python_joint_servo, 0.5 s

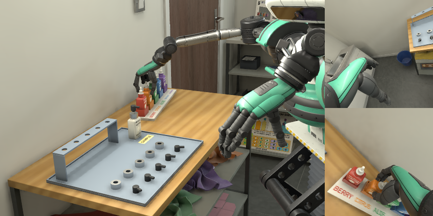R joints 78 96 -79 90 78 -46 24, 471 -607 83, 0 0 -100, 92 -40 0, 31, tips 15 22 124, 23 68 125, 6 68 126, -10 43 56, -22 42 51. L joints 1 70 47 133 81 -101 28, 370 363 274, 0 0 -100, -100 0 0, 96, tips 15 12 123, 21 -106 124, 4 -106 125, -13 -107 122, -28 -104 102. Torso joints 228. Base. Camera 653 1094 636, -14 -93 -34, -99 16 -3
right.servo_j([1.365, 1.678, -1.387, 1.567, 1.361, -0.803, 0.413])
right.gripper.move(0.031)
right.move_thumb(0.015, 0.022, 0.124)
right.move_index(0.023, 0.068, 0.125)
right.move_middle(0.006, 0.068, 0.126)
right.move_ring(-0.010, 0.043, 0.056)
right.move_little(-0.022, 0.042, 0.051)
left.servo_j([0.023, 1.219, 0.828, 2.323, 1.407, -1.763, 0.483])
left.gripper.move(0.096)
left.move_thumb(0.015, 0.012, 0.123)
left.move_index(0.021, -0.106, 0.124)
left.move_middle(0.004, -0.106, 0.125)
left.move_ring(-0.013, -0.107, 0.122)
left.move_little(-0.028, -0.104, 0.102)
torso.move(0.228)
base.move(0.000, 0.000, 0.000)

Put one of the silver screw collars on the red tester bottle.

right.servo_j([1.426, 1.667, -1.243, 1.688, 1.369, -1.003, 0.392])
right.gripper.move(0.045)
right.move_thumb(0.014, 0.017, 0.124)
right.move_index(0.023, 0.076, 0.125)
right.move_middle(0.006, 0.078, 0.126)
right.move_ring(-0.010, 0.041, 0.061)
right.move_little(-0.021, 0.038, 0.056)
left.servo_j([0.023, 1.220, 0.827, 2.322, 1.406, -1.762, 0.483])
